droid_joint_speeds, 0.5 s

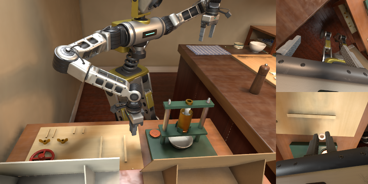R joints 90 77 -117 118 -104 66 -21, 339 -340 87, 1 0 -100, -91 41 -1, 19. L joints 137 63 -103 119 -57 105 -122, 318 256 411, 0 0 -100, 0 -100 0, 110. Torso joints 432. Base. Camera 775 -802 703, -57 63 -54, 72 69 5

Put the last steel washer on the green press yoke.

[0.46, -0.05, 0.21, 0.45, 0.37, 0.52, -0.24, 0.85, 0.00, 0.00, 0.00, 0.00, 0.00, 0.00, 0.00, 0.00, 0.001, 0.000, 0.000, 0.000]
